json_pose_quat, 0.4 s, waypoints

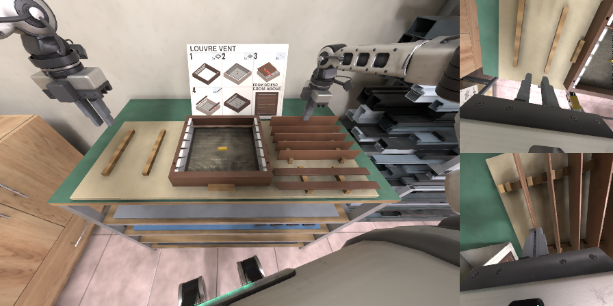R 512 -459 82, 0 0 -100, -96 28 0, 2. L 522 194 200, 0 0 -100, -29 -96 0, 20. Base. Head -17 49. Camera 115 -23 442, 63 -19 -75, -29 -96 0
{"right": {"position": [0.512, -0.459, 0.082], "rotation": [0.001, -0.599, 0.801, -0.001], "gripper": 0.002}, "left": {"position": [0.522, 0.194, 0.200], "rotation": [0.001, 0.989, -0.146, 0.000], "gripper": 0.020}, "base": [0.000, 0.000, 0.000], "head": [-0.299, 0.849]}

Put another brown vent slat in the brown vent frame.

{"right": {"position": [0.508, -0.410, 0.132], "rotation": [0.031, -0.598, 0.800, -0.042], "gripper": 0.000}}
